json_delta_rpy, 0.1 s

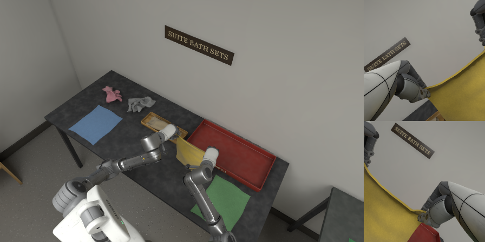R 693 -102 315, 51 7 -86, 85 12 52, 0, tips 17 39 135, 18 57 136, 7 48 68, -11 47 60. L 696 120 313, 51 -8 -86, -85 12 -52, 0, tips 18 -46 135, 17 -59 137, 7 -48 68, -11 -47 60. Base. Camera -10 -297 1433, 56 31 -77, 55 -83 6

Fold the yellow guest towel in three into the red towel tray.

{"right": {"position": {"x": 11.9, "y": -6.2, "z": 9.3}, "rotation": {"roll": -0.1, "pitch": 0.1, "yaw": 0.0}}, "left": {"position": {"x": 12.1, "y": -6.4, "z": 9.8}}}
